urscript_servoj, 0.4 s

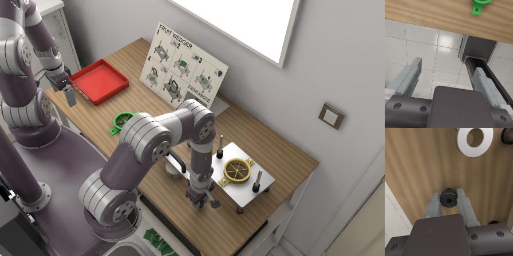R joints -1 51 49 79 10 0 -98, 372 -184 932, 1 0 -100, 100 -1 1, 30. L joints 50 10 36 118 0 15 -49, 239 399 1155, 0 1 -100, 0 -100 -1, 94. Torso joints 967. Base. Camera -82 -601 2129, 44 45 -78, 71 -70 0
servoj([-0.0129, 0.8965, 0.8577, 1.3828, 0.1727, -0.0030, -1.7190]) # right
rq_move(174) # right
servoj([0.8655, 0.1783, 0.6345, 2.0605, -0.0069, 0.2585, -0.8600]) # left
rq_move(0) # left
set_torso([0.967])
set_base([0.000, 0.000, 0.0000])

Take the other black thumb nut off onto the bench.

servoj([-0.0090, 0.8742, 0.9068, 1.3355, 0.1848, 0.0242, -1.7350]) # right
rq_move(125) # right
servoj([0.8664, 0.1772, 0.6343, 2.0615, -0.0063, 0.2586, -0.8615]) # left
